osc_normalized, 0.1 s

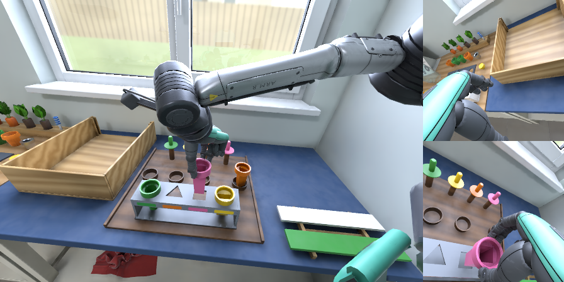R 420 -156 203, 0 -1 -100, 65 -76 1, 46, tips 15 13 124, 24 75 125, 7 75 125, -10 42 56, -22 42 51. L 505 316 260, 0 0 -100, -100 0 0, 96, tips 15 12 123, 21 -106 124, 4 -106 125, -13 -107 122, -28 -104 102. Base. Head -25 24. Camera 147 -40 454, 76 -39 -52, -42 -90 6

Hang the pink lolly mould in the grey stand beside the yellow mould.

[0.004, -0.008, -0.058, 0.013, -0.006, -0.001, 0.34, 0.000, 0.000, 0.000, 0.000, 0.000, 0.000, 0.000, 0.000, 0.000, 0.000, 0.000, 0.000, 0.000, 0.000, 0.000, 0.000, 0.000, 0.000, 0.000, 0.000, 0.000, -1.00, 0.000, 0.000, 0.000, 0.000, 0.000, 0.000, 0.000, 0.000, 0.000, 0.000, 0.000, 0.000, 0.000, 0.000, 0.000, 0.000, 0.000, 0.000, 0.000, 0.000]
